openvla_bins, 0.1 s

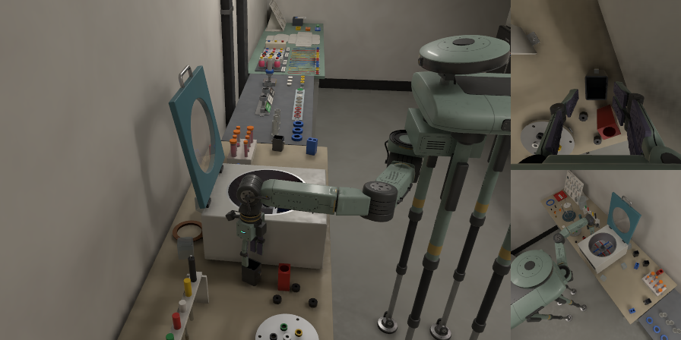R -14 268 1347, 0 86 51, 52 -44 73, 58. Base. Camera 1036, 0 -86 -52

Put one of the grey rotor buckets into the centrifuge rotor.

128 136 132 128 129 129 123 128 128 128
